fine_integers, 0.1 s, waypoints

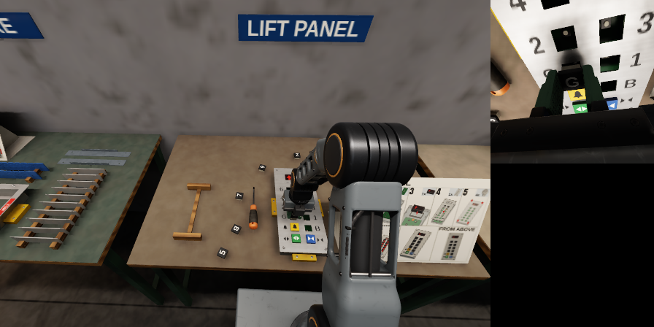R 446 9 69, 0 0 -100, -1 -100 0, 29. Base. Camera 21 170 758, 70 3 -72, 4 -100 0
44647,859,6932,31413,-194,41,2873,0,0,0

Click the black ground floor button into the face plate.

44646,896,6012,31387,-224,115,41,0,0,-1
